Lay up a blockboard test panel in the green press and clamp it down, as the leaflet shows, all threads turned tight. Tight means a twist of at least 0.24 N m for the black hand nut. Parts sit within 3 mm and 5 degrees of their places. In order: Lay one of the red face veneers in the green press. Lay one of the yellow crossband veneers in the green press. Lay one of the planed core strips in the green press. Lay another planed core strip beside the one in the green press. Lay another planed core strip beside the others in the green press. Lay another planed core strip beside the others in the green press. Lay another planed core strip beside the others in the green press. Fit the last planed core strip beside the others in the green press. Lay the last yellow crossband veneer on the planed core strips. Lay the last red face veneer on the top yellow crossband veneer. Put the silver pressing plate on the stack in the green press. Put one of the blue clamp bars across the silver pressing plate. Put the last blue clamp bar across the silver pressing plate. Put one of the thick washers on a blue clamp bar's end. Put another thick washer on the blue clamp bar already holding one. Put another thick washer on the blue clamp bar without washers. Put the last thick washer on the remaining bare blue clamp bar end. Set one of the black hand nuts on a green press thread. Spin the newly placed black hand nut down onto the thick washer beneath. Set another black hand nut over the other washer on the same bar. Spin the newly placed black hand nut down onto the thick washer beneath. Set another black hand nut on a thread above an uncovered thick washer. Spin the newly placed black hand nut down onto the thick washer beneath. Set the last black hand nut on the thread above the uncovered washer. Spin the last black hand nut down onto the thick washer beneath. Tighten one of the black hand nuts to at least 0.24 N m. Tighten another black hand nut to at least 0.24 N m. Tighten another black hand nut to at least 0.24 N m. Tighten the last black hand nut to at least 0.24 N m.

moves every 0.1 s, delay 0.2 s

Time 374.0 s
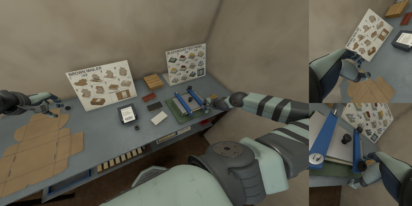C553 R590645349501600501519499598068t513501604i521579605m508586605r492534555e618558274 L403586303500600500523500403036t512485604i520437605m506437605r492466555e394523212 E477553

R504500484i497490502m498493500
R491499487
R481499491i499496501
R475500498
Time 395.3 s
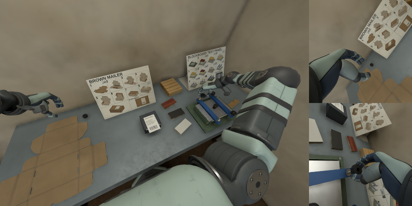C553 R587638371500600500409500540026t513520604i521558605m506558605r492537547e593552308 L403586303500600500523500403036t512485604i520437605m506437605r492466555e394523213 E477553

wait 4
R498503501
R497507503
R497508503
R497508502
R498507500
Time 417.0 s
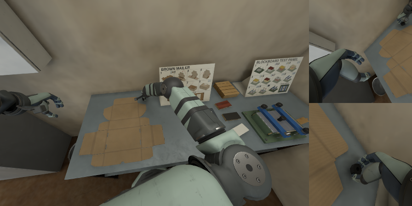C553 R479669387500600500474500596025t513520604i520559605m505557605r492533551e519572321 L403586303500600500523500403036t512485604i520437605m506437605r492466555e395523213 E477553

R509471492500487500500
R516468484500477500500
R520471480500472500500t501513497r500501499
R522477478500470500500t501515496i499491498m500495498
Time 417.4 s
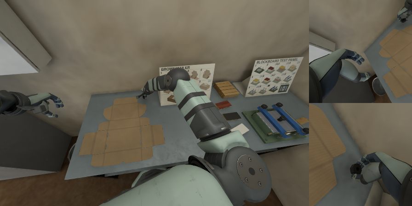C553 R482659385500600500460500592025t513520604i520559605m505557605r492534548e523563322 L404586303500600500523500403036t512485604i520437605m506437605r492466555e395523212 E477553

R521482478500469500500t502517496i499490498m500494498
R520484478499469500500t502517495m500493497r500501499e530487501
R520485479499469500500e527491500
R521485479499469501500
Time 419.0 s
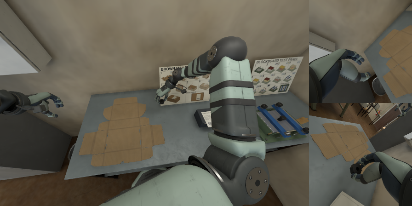C553 R512632352499600500406499465025t513520604i520559605m505556604r492536547e551536318 L403586304500600500523500403036t512485604i520437605m506437605r492466555e395523213 E477553

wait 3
R500500498
hold
R500500499
hold
hold
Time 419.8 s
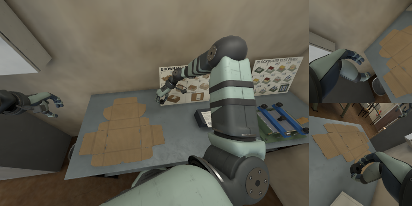C553 R512632352500600500407500465025t513520604i520559605m505557605r492536547e551536317 L403586303500600500523500403036t512485604i520437605m506437605r492466555e395523213 E477553

hold
B498497499
B495492498
Rt500512497m500496499 B492485497
B489479495
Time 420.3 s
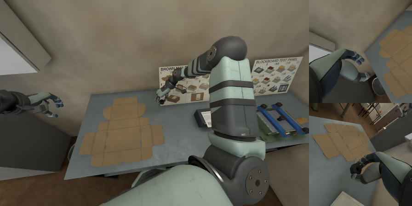C553 R512632352500600500407500465025t513520604i520559605m505557605r492536547e551536317 L404586303500600500523500403036t512485604i520437605m506437605r492466555e395523212 E477553

B485474493
B482469491
B479464490
B476459489
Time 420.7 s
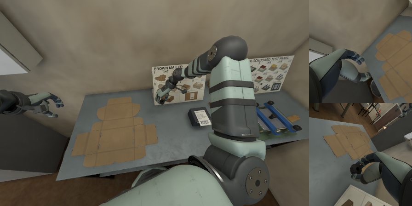C553 R512632352500600500406500465025t512520604i520559605m505557605r492536547e552536317 L404586303500600500523500403036t512485604i520437605m506437605r492466555e396523212 E477553

B474455488
B472451487
B470447486
B468445486
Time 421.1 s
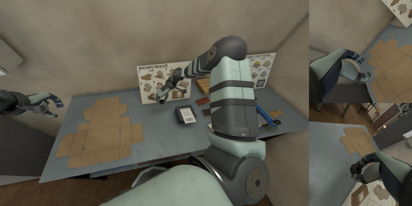C553 R512632352500600500406500465025t512521604i520559605m505557605r492536547e548536318 L404586303500600500523500403036t512485604i520437605m506437605r492466555e392523212 E477553

B467443485
B465441484
B465440484
B465439484
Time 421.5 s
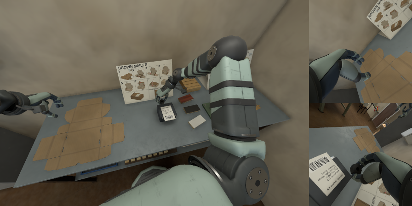C553 R512632352500600500406500465025t512521604i520559605m505557605r492536547e547536318 L403586303500600500523500403036t512485604i520437605m506437605r492466555e391523212 E477553

Rt502511497 B464439484
B464439484
B466441484
B467443485
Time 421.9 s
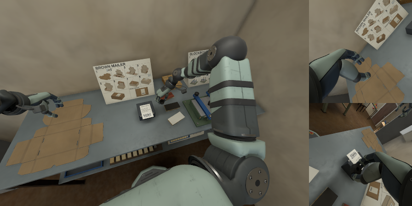C553 R512633352500600500407500465025t512520604i520559605m505557605r492536547e546536318 L403586303500600500523500403036t512485604i520437605m506437605r492466555e391523212 E477553

B468445486
B470447486
B472450487
B474454488
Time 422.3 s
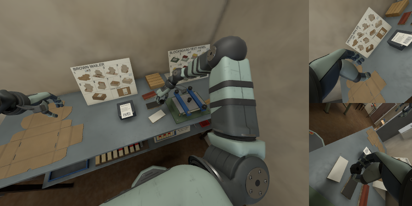C553 R512632352500600500407500465025t513520604i520559605m505557605r492536547e547536318 L403586303500600500523500403036t512485604i520437605m506437605r492466555e391523212 E477553

B476459489
B478464490
B481468492
B485473493
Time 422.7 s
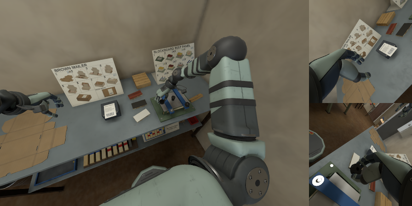C553 R511633352499600500407499465025t513520604i520559605m505557605r492536547e547536318 L403585303500600500523500403036t512485604i520437605m506437605r492466555e391523212 E477553

B488479494
B492485496
B495491498
hold
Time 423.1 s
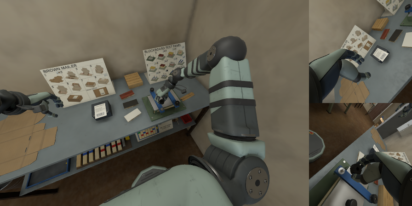C553 R511633352499600500407499465025t513520604i520559605m505557605r492536547e549536318 L403585304500600500523500403036t512485604i520437605m506437605r492466555e392523213 E477553

hold
hold
hold
hold
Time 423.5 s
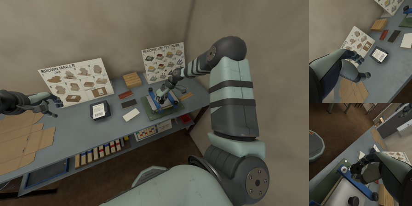C553 R512632352500600500407500465025t513520604i520559605m505557605r492536547e551536318 L403586304500600500523500403036t512485604i520437605m506437605r492466555e395523213 E477553

hold
R502506503500501500500
R502513507
R501513507500501500500
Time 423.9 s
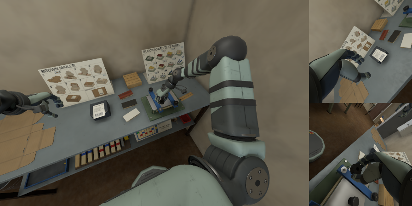C553 R512633352500600500406500465025t513520604i520559605m505557605r492536547e551536318 L403586303500600500523500403036t512485604i520437605m506437605r492466555e394523213 E477553

R501510505500501500500
R502506503
R502502501501501500500
R501500499
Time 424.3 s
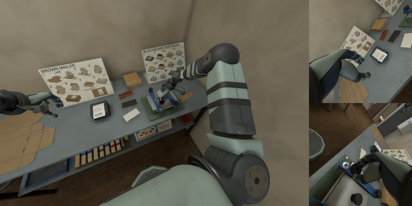C553 R512638355500600500406500466025t513520604i520559605m505557605r492536547e551541320 L403586303500600500523500403036t512485604i520437605m506437605r492466555e395523212 E477553

R500499499500500500500
hold
hold
hold
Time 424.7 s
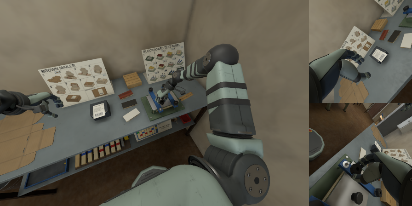C553 R512639356500600500406500467025t513520604i520559605m505557605r492536547e551542321 L403586303500600500523500403036t512485604i520437605m506437605r492466555e395523213 E477553

hold
R501499498
hold
hold
R498500493
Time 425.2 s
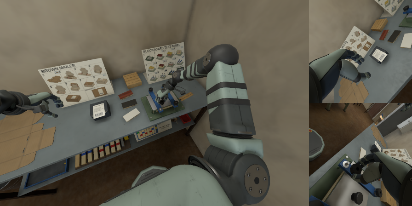C553 R513639356500600500406500467025t513520604i520559605m505557605r492536547e551542321 L403586303500600500523500403036t512485604i520437605m506437605r492466555e395523213 E477553

R496501486
R495501483
R495500484
R497499490500500501500
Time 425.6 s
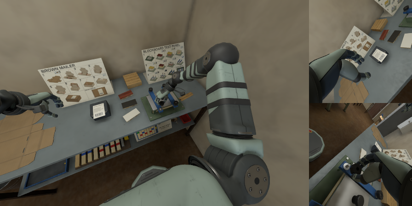C553 R512639353500600500406500467025t513520604i520559605m505557605r492536547e550540320 L403586303500600500523500403036t512485604i520437605m506437605r492466555e394523212 E477553

hold
hold
hold
hold
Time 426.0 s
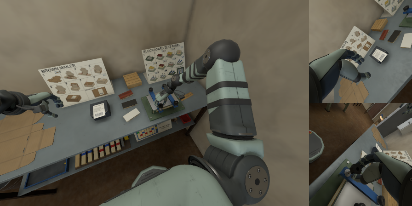C553 R510639349499600500406499467025t513520604i520559605m505557605r492536547e549538319 L403586304500600500523500403036t512485604i520437605m506437605r492466555e395523213 E477553

hold
hold
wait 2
R501503500
R500507500
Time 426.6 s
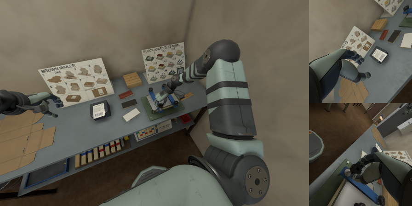C553 R510639349499600500406499467025t513520604i520559605m505557605r492536547e549539319 L403586303500600500523500403036t512485604i520437605m506437605r492466555e395523213 E477553

R500507499
R501505499
R501504499
R500504499
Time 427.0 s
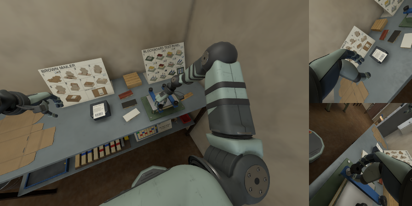C553 R510642349499600500406499467025t513520604i520559605m505557605r492536547e549540320 L403586303500600500523500403036t512485604i520437605m506437605r492466555e395523213 E477553

hold
hold
hold
hold
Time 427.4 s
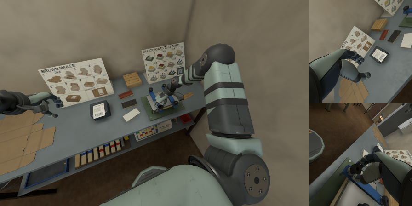C553 R510644349499600500406499467025t513520604i520559605m505556605r492536547e549542321 L403586303500600500523500403036t512485604i520437605m506437605r492466555e394523213 E477553

R500502499
R500505499
R500506499
R500505499500504500500
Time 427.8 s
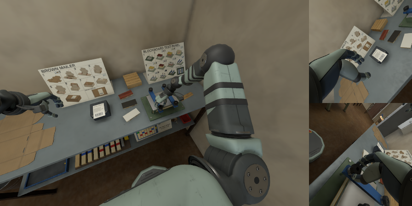C553 R510644349499600500406499467025t513520604i520559605m505556605r492536547e548542321 L403586303500600500523500403036t512485604i520437605m506437605r492466555e395523213 E477553

R500503499501523500500
R499502498501544500500t501515497m500496498
R499502498500553501500t503517496i499492498
R499502498500554501500t505519495i499492498m499496498
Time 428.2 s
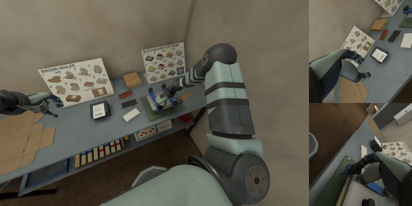C553 R510646350500600501400500491024t512519604i520558605m506555604r492536547e549542320 L403586304500600500523500403036t512485604i520437605m506437605r492466555e394523213 E477553

R498501498499555500500
R497501498499554500500
R497501499500549500500t507518496
R497501499501544500500e465497495
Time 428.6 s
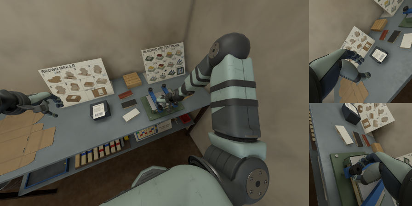C553 R510646350500600500426500567024t510519604i520557605m505554603r492536547e550534317 L403585304500600500523500403036t512485604i520437605m506437605r492466555e394523213 E477553

R496501499501541500500
R496501500501541501500t509519495
R496500501501541501500t509518496
R496500501502531500500t505509499i500497500m500498500
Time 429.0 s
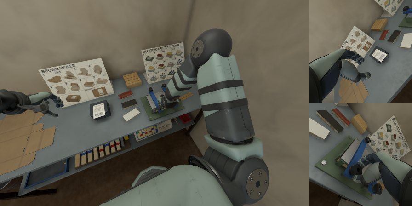C553 R511646350500600499482501598024t509519604i520556605m504554603r492536547e536531314 L403585304500600500523500403036t512485604i520437605m506437605r492466555e394523214 E477553

R495500501502514500500t500499500i500501500m501500500
Rm500501500
R498500501i500501500
Rt502501500i500502500m500500499
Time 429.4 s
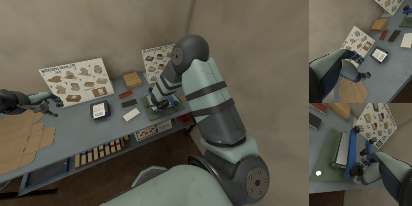C553 R511646350500600500517500599027t507516604i520556605m505556604r492536547e523533311 L403586304500600500523500403036t512485604i520437605m506437605r492466555e395523214 E477553

Rt502501500i500502500m500501500
Rt503498500i500506500m500506500r500500501
Rt505494500i500509501m500512501r500499504
Rt506490500i500512501m501515501r500498505
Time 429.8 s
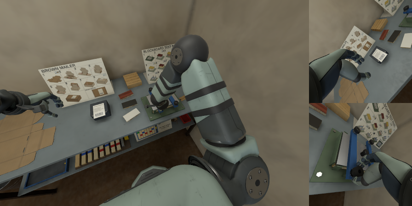C553 R510646349500600500517500599031t507514604i520559605m505557604r492536547e523533311 L403586304500600500523500403036t512485604i520437605m506437605r492466555e395523213 E477553

Rt504489500i500512500m501513501r500498506
Rt501491500i500511499m500510500
Rt500495500r500500503
Rt500498500i500503500m500503500
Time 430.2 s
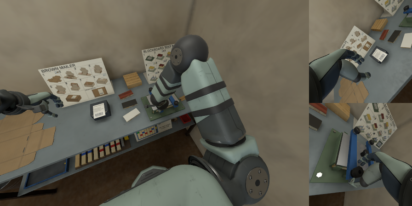C553 R510646349500600501517499599057t513504604i520573606m505573605r492534553e523533310 L403586304500600500523500403036t512485604i520437605m506437605r492466555e395523213 E477553

hold
Rr500500501
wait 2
R512498480499499501500
R521497463
R518497467499499501500
